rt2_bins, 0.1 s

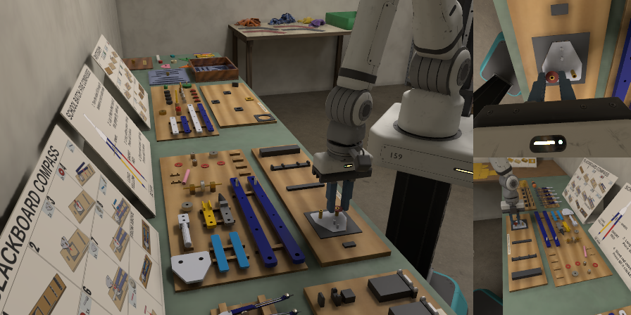R 426 -96 38, 0 0 -100, 73 -69 0, 22. Base. Camera 1147 132 511, -74 -50 -44, -55 83 -1

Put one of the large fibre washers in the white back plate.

0 128 128 125 128 128 128 213 128 128 128
